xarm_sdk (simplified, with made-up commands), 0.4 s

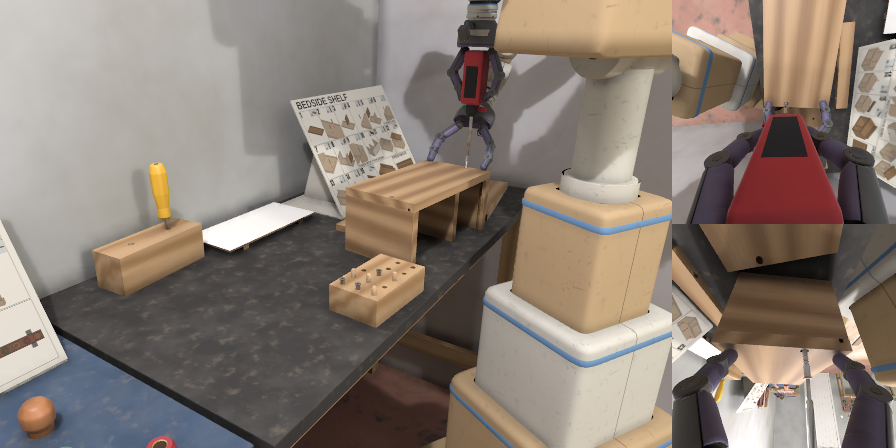R 318 63 147, -28 59 -75, -90 -44 -1, 111, tips 0 -62 146, 0 65 145. L 291 53 293, -1 1 -100, 89 46 -1, 34, tips 0 27 145, 0 -23 145. Base. Camera -594 813 430, 84 -41 -36, -44 -90 0
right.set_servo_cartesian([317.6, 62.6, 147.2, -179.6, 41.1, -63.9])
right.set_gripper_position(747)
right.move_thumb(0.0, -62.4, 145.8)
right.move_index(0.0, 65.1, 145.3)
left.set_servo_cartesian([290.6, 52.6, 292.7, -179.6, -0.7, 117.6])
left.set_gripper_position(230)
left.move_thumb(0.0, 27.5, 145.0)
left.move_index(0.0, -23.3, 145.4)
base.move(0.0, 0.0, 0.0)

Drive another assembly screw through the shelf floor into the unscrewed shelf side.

right.set_servo_cartesian([315.6, 58.1, 132.9, -179.9, 39.8, -63.8])
right.set_gripper_position(723)
right.move_thumb(0.0, -63.2, 147.2)
right.move_index(0.0, 61.1, 147.3)
left.set_servo_cartesian([290.7, 52.3, 292.6, -179.1, -0.4, 117.6])
left.set_gripper_position(130)
left.move_thumb(0.0, -17.7, 120.0)
left.move_index(0.0, 34.5, 94.5)
